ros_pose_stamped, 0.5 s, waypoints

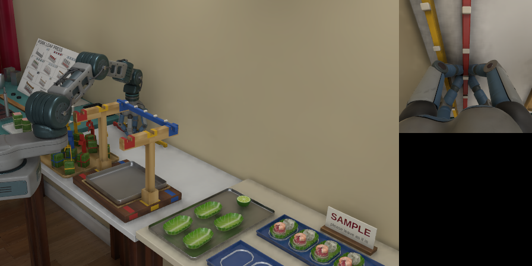R 558 426 20, 0 0 -100, -93 38 0, 17, tips 0 -17 157, 19 0 157, 0 18 157, -18 0 157. Base. Camera 267 -1558 879, 26 88 -39, 96 -27 3
pose: {position: {x: 0.5575, y: 0.4259, z: 0.0196}, orientation: {x: 0.559, y: -0.829, z: 0.001, w: 0.001}}
gripper: {position: 0.0167}
thumb: {thumb_x: 0.0000, thumb_y: -0.0173, thumb_z: 0.1566}
index: {index_x: 0.0187, index_y: 0.0000, index_z: 0.1566}
middle: {middle_x: 0.0000, middle_y: 0.0184, middle_z: 0.1566}
ring: {ring_x: -0.0178, ring_y: 0.0000, ring_z: 0.1566}
base: {forward: 0.0000, left: 0.0000, turn_left: 0.000}

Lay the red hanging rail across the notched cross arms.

pose: {position: {x: 0.5425, y: 0.3863, z: 0.1027}, orientation: {x: 0.457, y: -0.889, z: 0.002, w: 0.000}}
gripper: {position: 0.0021}
thumb: {thumb_x: 0.0000, thumb_y: -0.0071, thumb_z: 0.1516}
index: {index_x: 0.0010, index_y: 0.0000, index_z: 0.1478}
middle: {middle_x: 0.0000, middle_y: 0.0016, middle_z: 0.1480}
ring: {ring_x: -0.0023, ring_y: 0.0000, ring_z: 0.1487}
base: {forward: -0.0001, left: 0.0000, turn_left: 0.000}
